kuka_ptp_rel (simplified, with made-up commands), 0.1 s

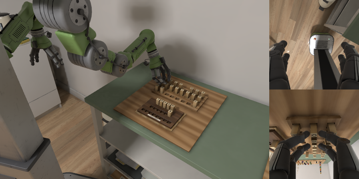R joints 16 22 18 58 106 126 140, 519 -448 64, -20 -44 -87, 91 -42 0, 20, tips 18 -18 147, 18 18 147, -18 18 146, -18 -18 147. L joints -10 -56 94 79 108 162 -152, 359 148 192, 0 0 -100, 0 -100 0, 126, tips 18 74 147, 18 -74 147, -18 -74 147, -18 74 147. Torso joints 792. Base. Camera -405 -518 665, 79 21 -58, 24 -97 -2

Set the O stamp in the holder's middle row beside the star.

R: PTP_REL {A1 0.01, A2 0.20, A3 -0.28, A4 -0.17, A5 0.24, A6 -0.35, A7 0.33}
R: GRIP(15.7)
R: SET_thumb({thumb_x 0.0, thumb_y 3.0, thumb_z 0.0})
R: SET_index({index_x 0.0, index_y -4.5, index_z -1.0})
R: SET_middle({middle_x 0.0, middle_y -1.9, middle_z -0.8})
R: SET_ring({ring_x 0.0, ring_y 3.0, ring_z 0.0})
